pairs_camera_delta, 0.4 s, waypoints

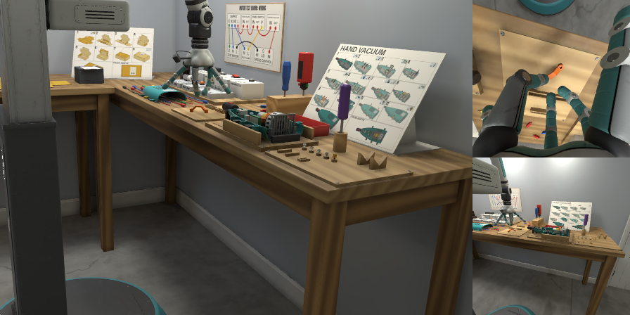R -130 -230 1716, -4 96 27, 19 -26 95, 25, tips 0 -20 146, 113 -37 129, 12 17 147, -12 16 147, -113 -37 129. Base. Camera 1179, 4 -96 -27

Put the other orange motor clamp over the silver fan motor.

position x=-2 y=+44 z=+13 rotation rx=+0.1 ry=+0.0 rz=+0.0 grip=+1 thumb thumb_x=+0 thumb_y=+0 thumb_z=+1 index index_x=+0 index_y=-1 index_z=+0 middle middle_x=+1 middle_y=+0 middle_z=+0 ring ring_x=+0 ring_y=+0 ring_z=+0 little little_x=+0 little_y=+0 little_z=+0 | base forward=+0 left=+0 turn_left=+0.0
